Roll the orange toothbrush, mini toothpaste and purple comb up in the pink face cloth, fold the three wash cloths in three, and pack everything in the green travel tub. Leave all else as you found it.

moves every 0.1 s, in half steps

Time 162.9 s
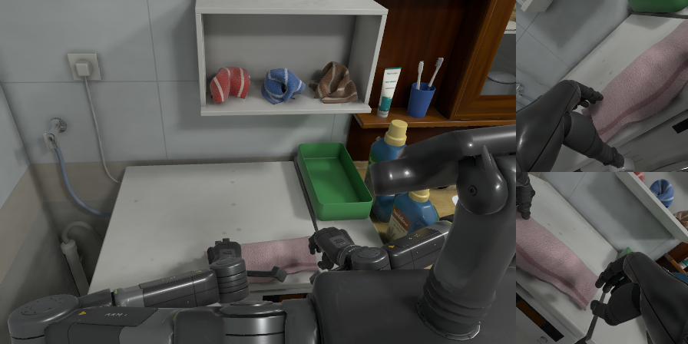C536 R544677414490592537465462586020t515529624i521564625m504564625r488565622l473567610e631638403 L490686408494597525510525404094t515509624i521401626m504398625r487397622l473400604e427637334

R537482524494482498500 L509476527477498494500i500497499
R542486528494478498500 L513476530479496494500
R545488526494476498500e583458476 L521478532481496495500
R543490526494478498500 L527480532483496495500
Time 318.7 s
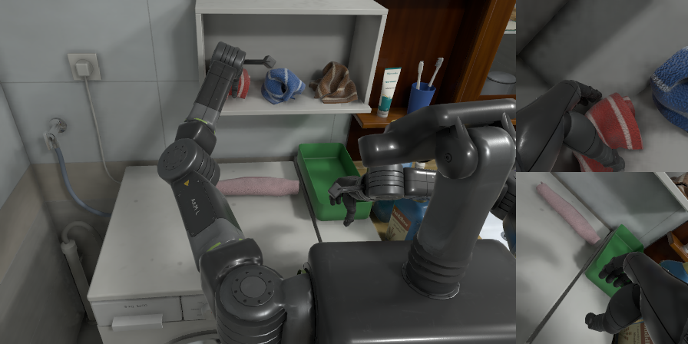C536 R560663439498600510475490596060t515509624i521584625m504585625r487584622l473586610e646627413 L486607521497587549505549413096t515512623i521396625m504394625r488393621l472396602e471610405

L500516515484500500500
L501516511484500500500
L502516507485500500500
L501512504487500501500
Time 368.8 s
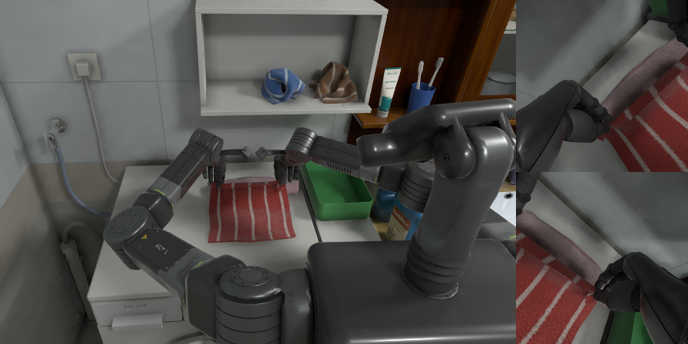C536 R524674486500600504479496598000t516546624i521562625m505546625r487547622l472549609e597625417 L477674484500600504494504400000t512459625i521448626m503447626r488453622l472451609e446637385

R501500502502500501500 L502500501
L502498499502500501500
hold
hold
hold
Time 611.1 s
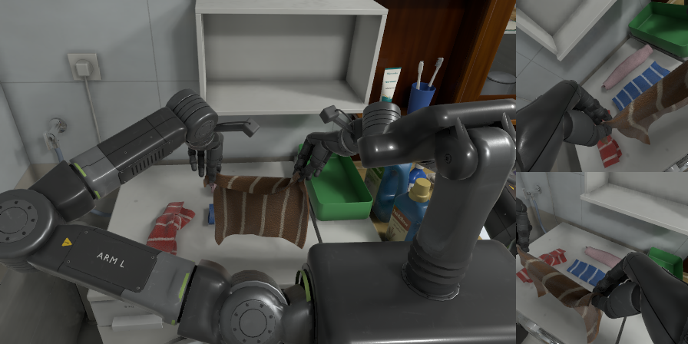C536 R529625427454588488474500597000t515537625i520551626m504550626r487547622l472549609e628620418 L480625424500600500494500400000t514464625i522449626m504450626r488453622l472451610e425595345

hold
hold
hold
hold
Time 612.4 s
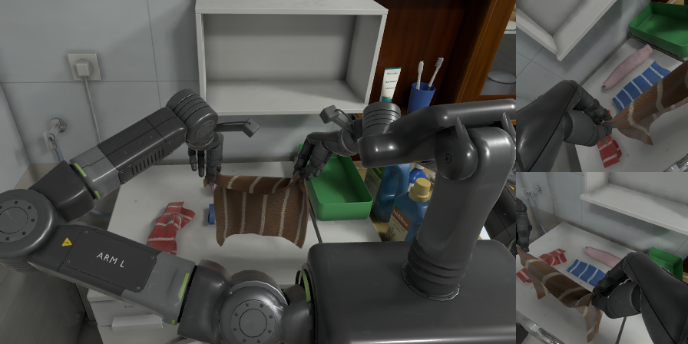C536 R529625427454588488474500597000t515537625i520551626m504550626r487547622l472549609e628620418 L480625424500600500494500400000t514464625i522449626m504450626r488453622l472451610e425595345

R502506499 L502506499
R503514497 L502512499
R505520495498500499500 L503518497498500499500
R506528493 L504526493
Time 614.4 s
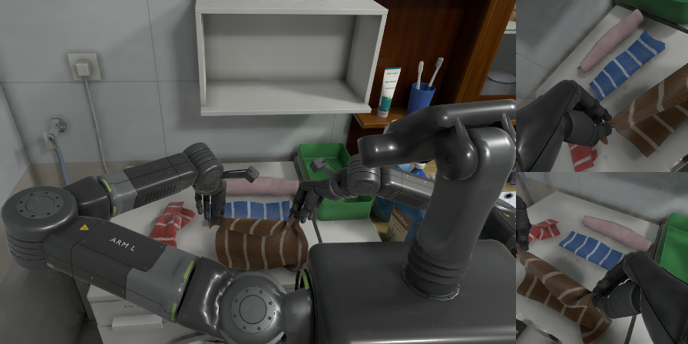C536 R529663433455586477474512596000t515537625i520551626m504550626r487547622l472549609e634642413 L481662430501599487497487401000t514464625i522449626m504450626r488453622l472451610e426601353

R499524535 L499526535496496501500
R501522537497500497500 L499522537496496501500
R501522537497500497500 L500520539496496501500
R500522539497500497500 L500520539496496501500
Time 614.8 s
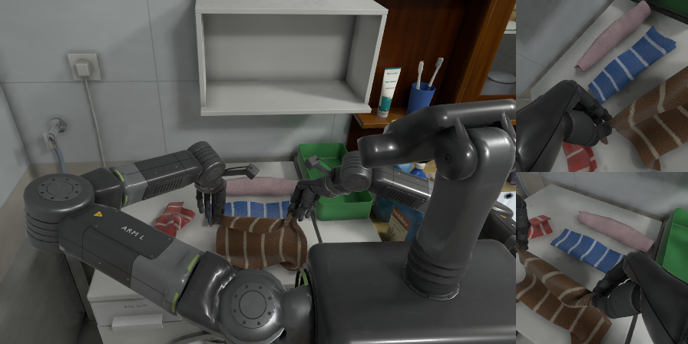C536 R529668440456586474474516595000t515537625i520551626m504550626r487547622l472549609e632643413 L481667438501599483499483401000t513464625i522449626m504450626r488453622l472451610e429600361

R500522539497500497500e488496505 L499520537496496501500
R500522539497500497500 L499520537496494501500
R501518537496500499500 L499520537496494501500
R501518537496500499500 L501518537
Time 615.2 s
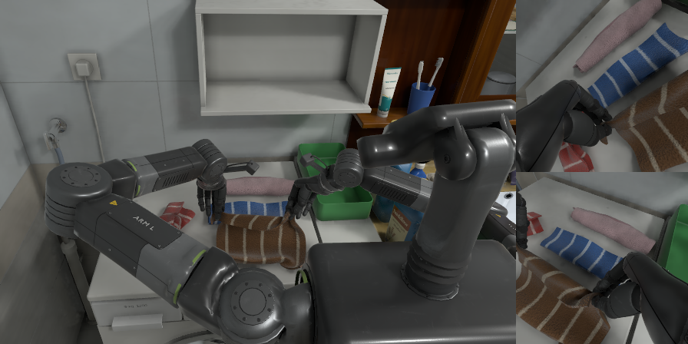C536 R528673448458586471474519595000t515537625i520551626m504550626r487547622l472549609e630643414 L480672446501598480503480402000t513464625i522449626m504450626r488453622l472451610e433601369

R501516535 L500516533498496499500e521496532
R501514529499500498500 L499512527498496501500
R501508521 L501508521499496502500
R502504515 L500506515
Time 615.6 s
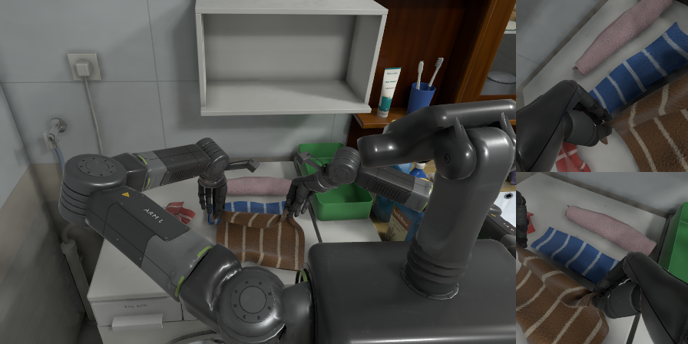C536 R528676454459586470474521594000t515537625i520551626m504550626r487547622l472549609e627643414 L480675451501598478505478403000t513464625i522449626m504450626r488453622l472451610e436600375

R502500509500500500500 L500502508500498500500
R501498502
hold
hold
R505500495 L505500495
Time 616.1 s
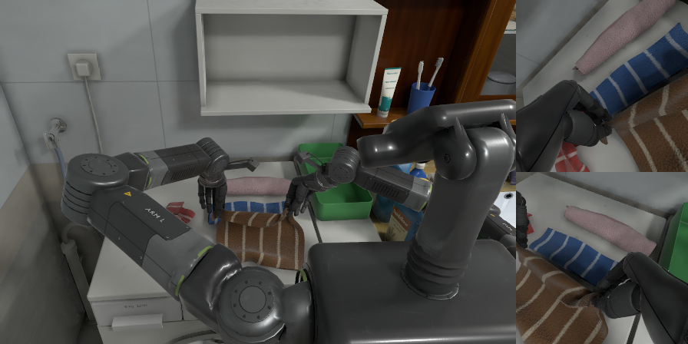C536 R528676455459586469474521594000t515537625i520551626m504550626r487547622l472549609e626643414 L480676452502598478506478403000t513464625i522449626m504450626r488453622l472451610e437600376

R510502492498498499500 L508502492
R514504487499496498500 L512506485498498501500
R517504484499494498500 L513508481496496501500
R517508482499494498500 L516510479496494501500
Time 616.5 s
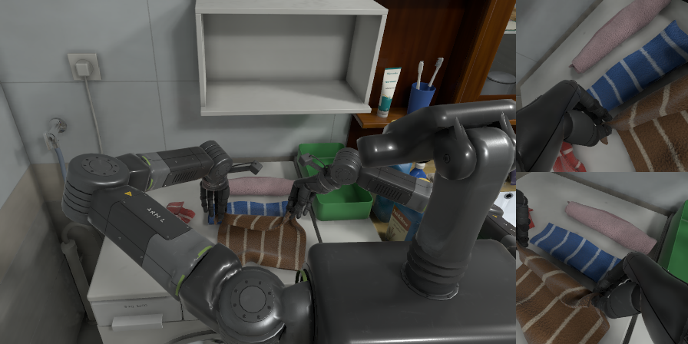C536 R530678453461586468472522593000t515537625i520551626m504550626r487547622l472549609e628644414 L482677450501597477508477403000t513464625i522449626m504450626r488453622l472451610e437601376

R517510482496496499500 L516510479498494501500
R515512483496496499500 L515512481498494501500
R514514487495496497500 L513516483496494501500
R511518490495498497500 L511518488493494502500
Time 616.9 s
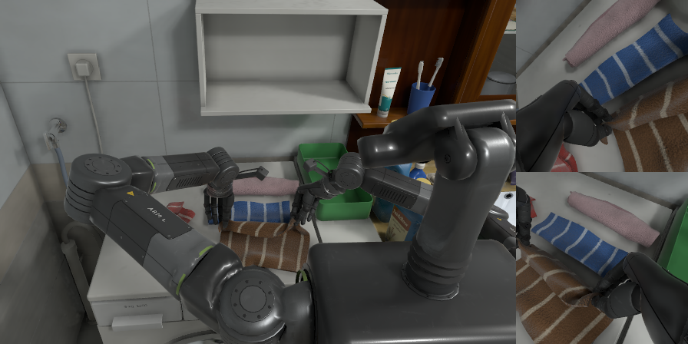C536 R533681449463586464469525592000t515537625i520551626m504550626r487547622l472549609e631645413 L485681446502597475512474404000t513464625i522449626m504450626r488453622l472451610e438601378

R510520494495500497500 L510520494491494502500
R507520498495500497500 L507520498491494502500
R506518502495498497500 L504520501494496500500
R503514503495498497500 L503516505496496501500
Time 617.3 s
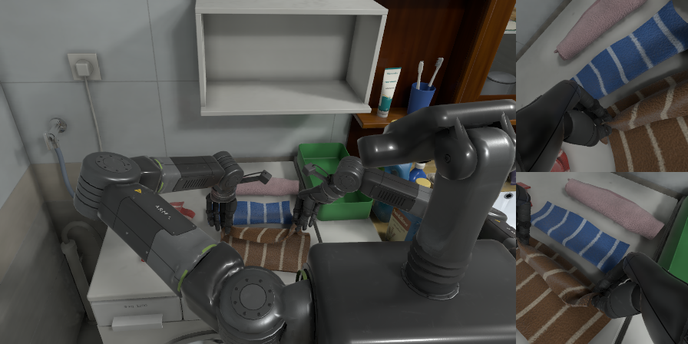C536 R534685449465585461470530591000t515537625i520551626m504550626r487547622l472549609e630647412 L486685445502595469516469406000t513464625i522449626m504450626r488453622l472451610e440603381

R503510505 L501510504
R501504502
L502498501500500500500
hold
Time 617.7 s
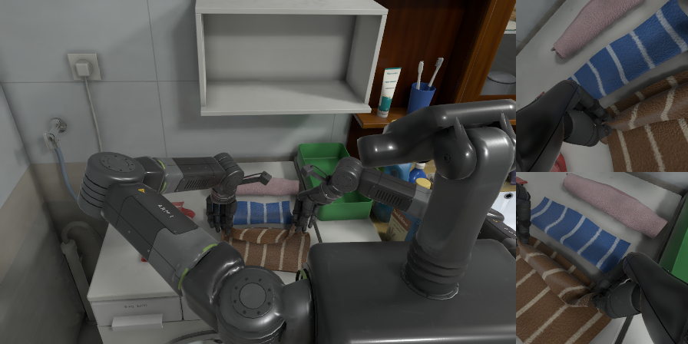C536 R534687450466585459470531590000t515537625i520551626m504550626r487547622l472549609e629647412 L486687446502595468517468407000t513464625i522449626m504450626r488453622l472451610e441603383

hold
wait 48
R507494496 L504494499500504500500
R514492495 L510492501501508498500
R515492498 L512490501501510496500
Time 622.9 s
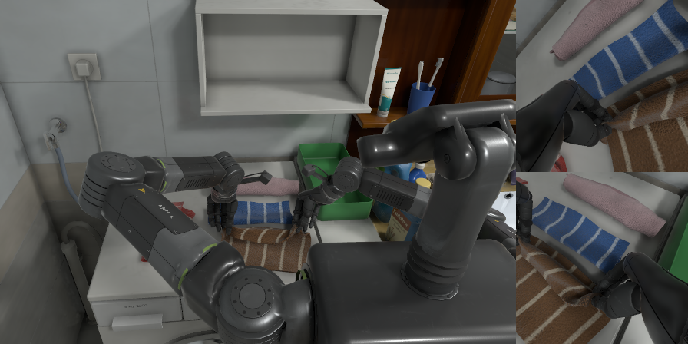C536 R535686449466585459470531590000t515537625i520551626m504550626r487547622l472549609e630647412 L487686447502595468515468406000t513464625i522449626m504450626r488453622l472451610e441603383

R515496498 L512494501499510496500
R513500499 L512500501499510496500e505500505
R512504501 L512506503501510498500e506500508
L506504500501506498500
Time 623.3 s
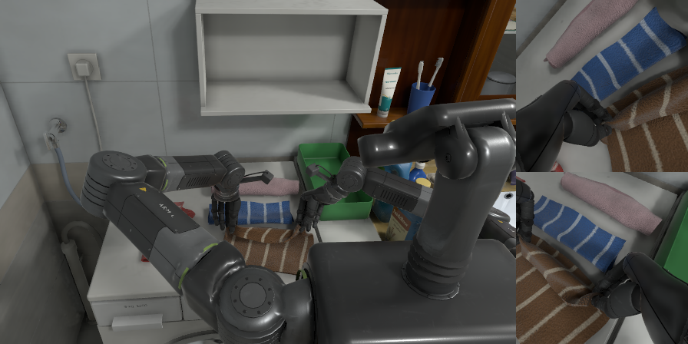C536 R537686450466585459470531590000t515537625i520551626m504550626r487547622l472549609e632647412 L489687448502595468507468406000t513464625i522449626m504450626r488453622l472451610e442603384

R506502500 L502502499
hold
R502498499
Lt505470488i497516493m501508496l500499500
Rt502518493i500493497m500499498r500506500l499505500 Lt504479492i498508497m500502498r499494500l499495500
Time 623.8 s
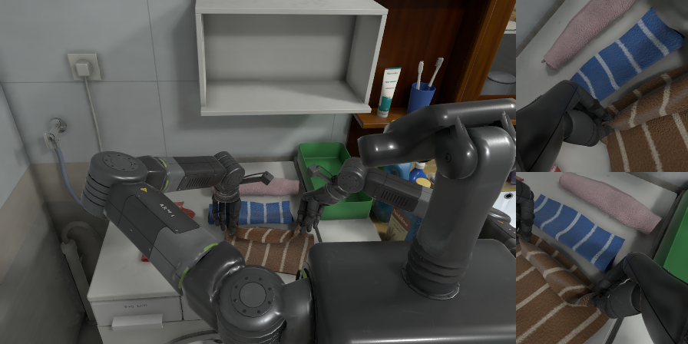C536 R537687450466585459470531590000t515537625i520551626m504550626r487547622l472549609e632647411 L489687448502595468506467406000t514464625i524450626m504450626r488453622l472451610e442604384

R504496499t500501498i501509501m500510500r500512501l498516501 Lt502497497i499492501m500489500r499488500l499485501
Rt500489500i501516500m500516500r499520500l499523501 L501496498t501510499i498484500m500484500r499477502l499477501
Rt500486500i500517500r500515500l501517500 Lt501513500i499484500m500486500r500483501l501483500
Rt500486501i500514499m500512500r501508499l502508499 Lt501515501i499483499m500488500r501490499l501492499
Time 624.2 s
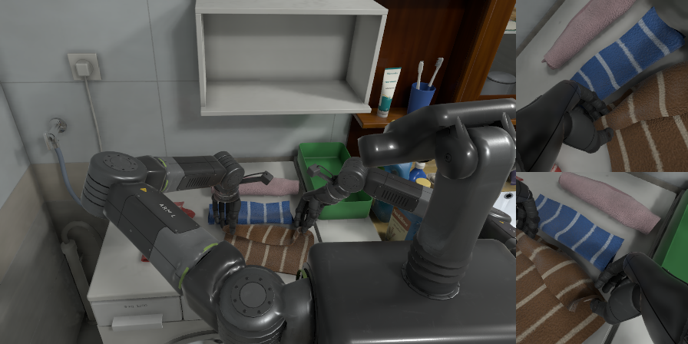C536 R538687450466585459470531590023t515528624i521566626m504565626r487565622l472570610e632647411 L489687448502595467506467406023t515472624i522434626m504435626r487433623l472430610e442604383

Rt500494500i500505499m500505499r501505499l501502499 Lt500506500i499494499m500494500r501497498l501497499
Rt500499500m500502500 Lt500501500m500497500
Ri500499500
hold
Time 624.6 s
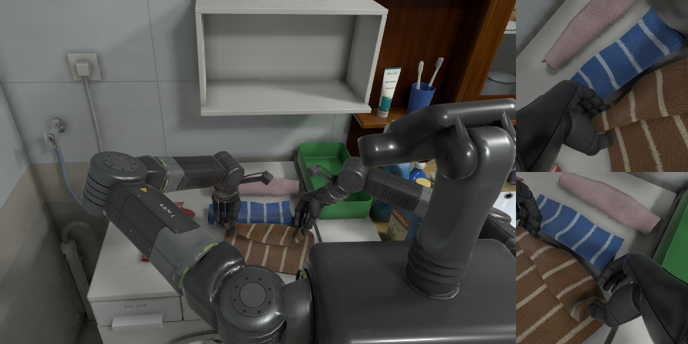C536 R538687450466585459470531590029t515525624i521569625m504569626r488569621l472571610e632647411 L489687448502595467506467406030t515476624i521431625m504431626r488431621l472428610e442604383

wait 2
R503496497 L501496498
R505494497 L499496498
hold
L501496498
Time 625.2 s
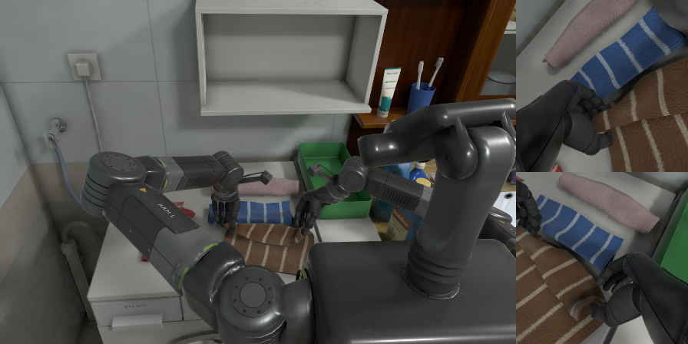C536 R538686450466585459470531590029t515525625i521569625m504569626r488569621l472571610e633647411 L489687447502595467506467406030t515476625i521431625m504431626r488431621l472428610e442604383

R502496499 L501496498
hold
hold
hold
R509496498 L497496497
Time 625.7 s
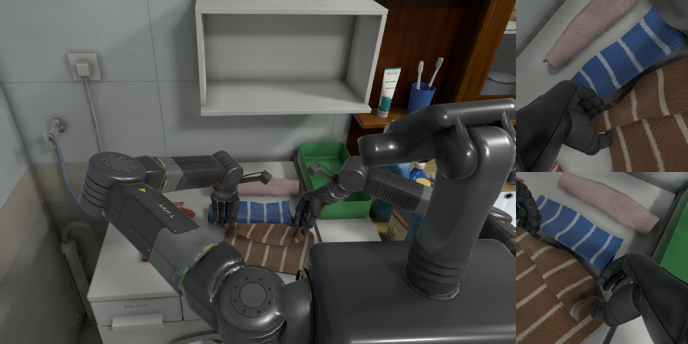C536 R538686450466585459470531590029t515525625i521569625m504569626r488569621l472571610e633646411 L488687447502595467506467406030t515476625i521431625m504431626r488431621l472428610e442604383

R517494498 L490494497
R528492497 L480494497
R534488494e530490495 L472492497
R537482491506500500500 L466488495504502501500
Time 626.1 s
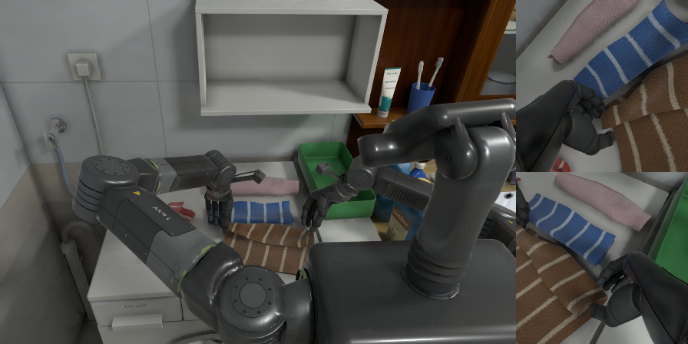C536 R544684450466585460470531590029t515525625i521569625m504569626r488569621l472571610e637646411 L483686447503595468506468406030t515475625i521431625m504431626r488431621l472428610e439604380

R532476488513500499500 L469484492508502502500
R523474481517502498500 L472478489512500501500
R513476474518504494500 L477476484515500500500
R498480467518506486500 L483476477515504500500
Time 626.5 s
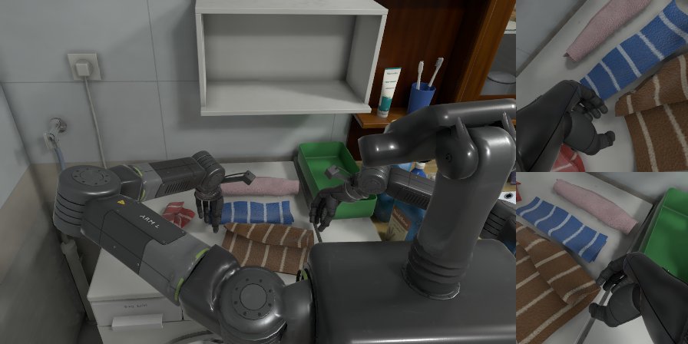C536 R548680446468590471472520594029t515525625i521569625m504569626r488569621l472571610e644644409 L477682445502597476505476403030t515475625i521431625m504431626r488431621l472428610e434604373

R487482462518510480500 L492478473512508501500
R481484460516512479500 L500480469512512501500e479494460
R482484458516512479500 L503480466510512501500e478500457
R483484461516510479500 L505478464511512499500e477506453
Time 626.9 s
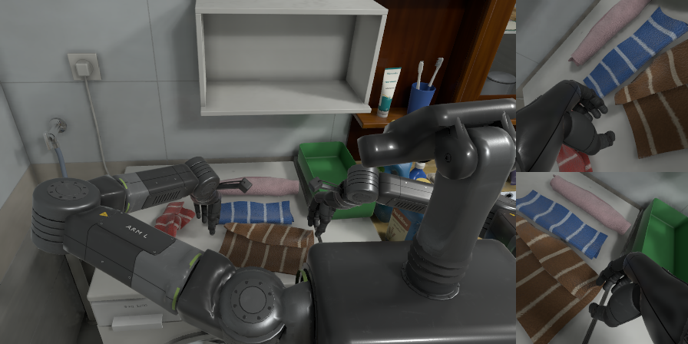C536 R545677438481597485483512598029t515525625i521569625m504569626r488569621l472571610e638641412 L477678439500599485497485401030t515475625i521431625m504431626r488431621l472428610e429604364

R485486461516510479500 L505480466510512501500
R489490470512508485500 L505484474508510500500
R493492480509504490500 L505490483504506499500
R498494491503502495500
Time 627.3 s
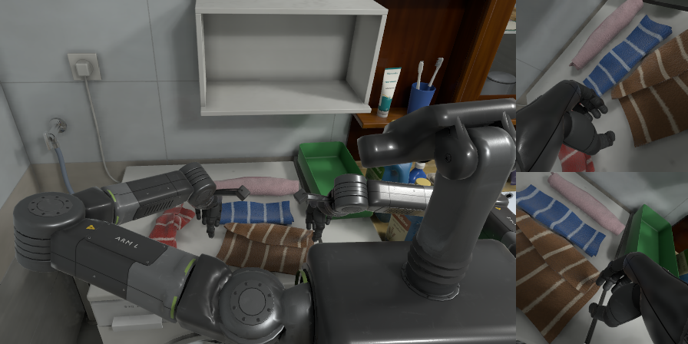C536 R542675433490599494489505599029t515525625i521569625m504569626r488569621l472571610e630638415 L477675434499599490491490401030t515475625i521431625m504431626r488431621l472428610e426605356

L503496497
hold
hold
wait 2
R501500496
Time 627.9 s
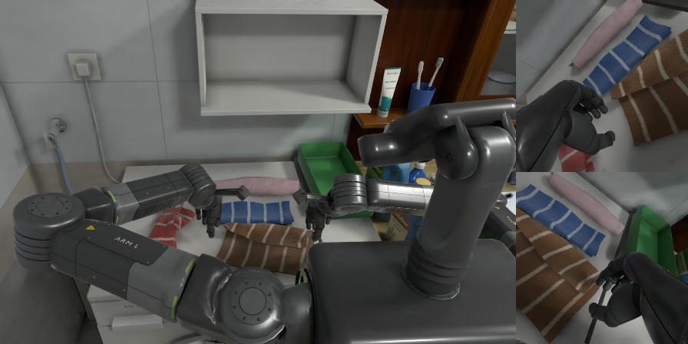C536 R542675433491599494489505599029t515525625i521569625m504569626r488569621l472571610e629638415 L477675434500599490491490401030t515475625i521431625m504431626r488431621l472428610e426605356

hold
hold
hold
R501500496m500501500r500501500l500501500 L504498501500502500500r500499500
R501500496501502498500 L507498504502502501500
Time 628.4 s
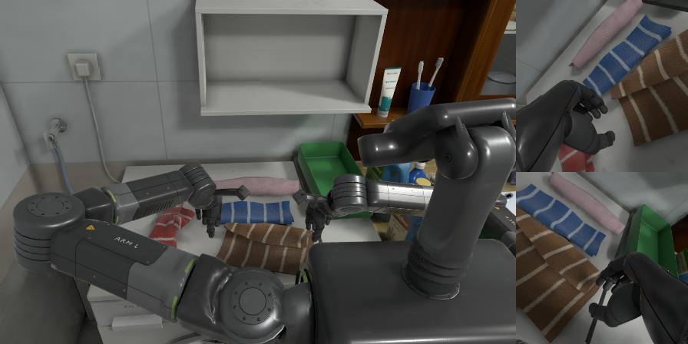C536 R542675433490599494489505599029t515525625i521569625m504569626r488569621l472571610e629638415 L477675434500599490491490401030t515475625i521431625m504431626r488431621l472428610e426605356

R500500492 L514500510502504501500
R499500489503502497500 L521502516502506501500
R498502485503504495500 L526504521504508499500
R496502483503504495500 L529504524504508499500
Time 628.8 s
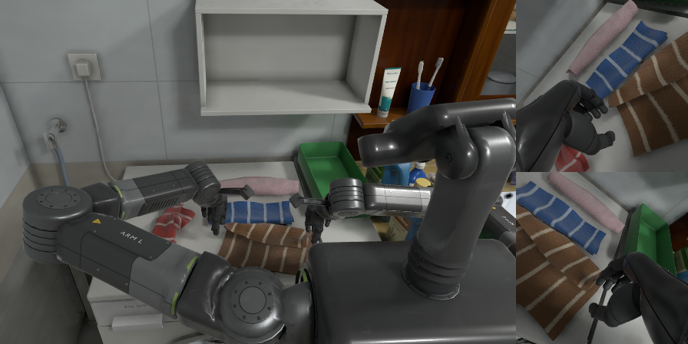C536 R542676431493600495491504600029t515525625i521569625m504570626r488570621l472572610e626638415 L481676438499600492487492401030t515475625i521431625m504431626r488430621l472428610e428605360

R497502481503504495500 L530506526504508499500
R497504481503504495500 L530506526504508499500
R496504483503506495500 L530506526504510499500
R496504483503506495500e476494506 L530506526506510500500
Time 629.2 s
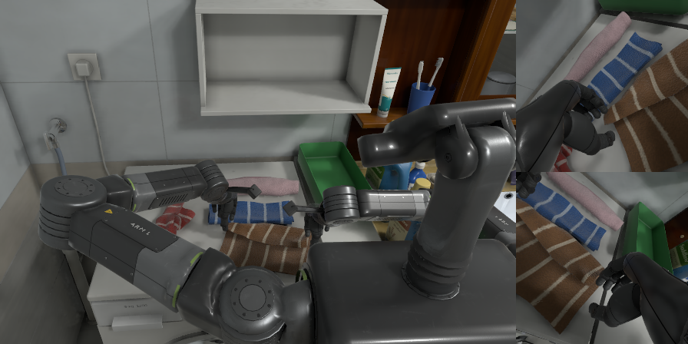C536 R541677428497600498495502600029t515525625i521569625m504570626r488570621l472572610e622639416 L487678444499600494480494402030t515475625i521431625m504431626r488430621l472428610e431605368

R494506482503504495500e476488506 L527512524506508500500e517498529
R494506484503504497500e478488505 L522518518504508499500
R493506486502504499500e481488503 L517524513504506499500
R495508488502504499500e483490504 L511534505504504499500
